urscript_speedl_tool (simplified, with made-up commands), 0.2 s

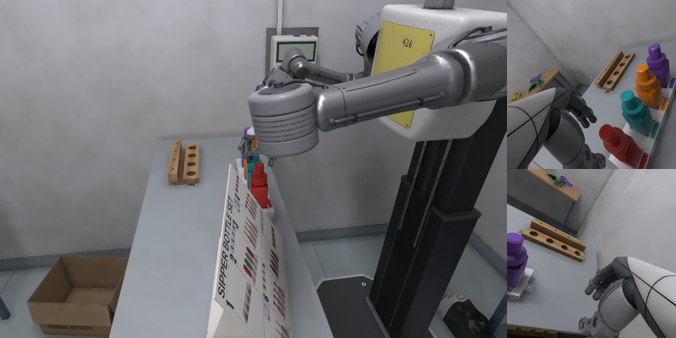R 56 487 1332, 0 100 0, -98 0 20, 37, tips 14 24 134, 26 77 135, 6 78 135, -11 44 71. L 23 478 861, 0 100 3, 93 1 -37, 51, tips 13 -17 134, 25 -85 135, 7 -85 135, -11 -44 71. Base. Camera 696, 0 51 86, 100 -1 0

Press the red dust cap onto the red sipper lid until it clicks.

right: speedl(in_tool([0.000, 0.000, 0.000, 0.00, 0.00, 0.00]), a=5)
right: rq_move(164)
right: set_thumb([0.000, 0.000, 0.000])
right: set_index([0.000, 0.000, 0.000])
right: set_middle([0.000, 0.000, 0.000])
right: set_ring([0.000, 0.000, 0.000])
left: speedl(in_tool([-0.183, 0.109, -0.170, 0.00, 0.00, 0.00]), a=5)
left: rq_move(85)
left: set_thumb([-0.005, 0.025, -0.001])
left: set_index([0.000, -0.025, -0.002])
left: set_middle([0.000, -0.025, -0.004])
left: set_ring([0.000, 0.000, 0.000])
set_base([0.000, 0.000, 0.00])
